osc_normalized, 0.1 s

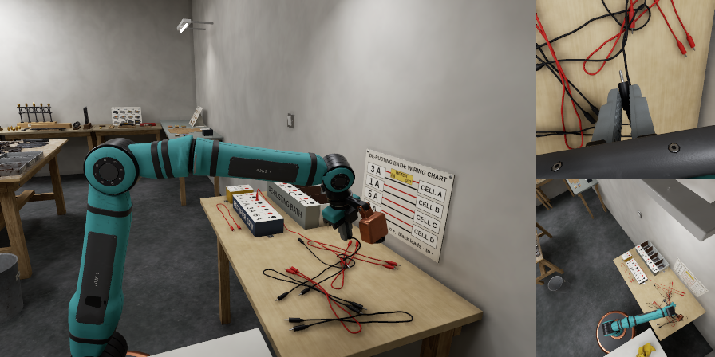R 750 -267 185, 36 8 -93, 93 1 36, 11. Camera 76 -890 619, 51 81 -28, 85 -53 1

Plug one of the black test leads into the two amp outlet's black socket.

[0.022, -0.148, 0.110, -0.104, -0.038, 0.038, 1.00]
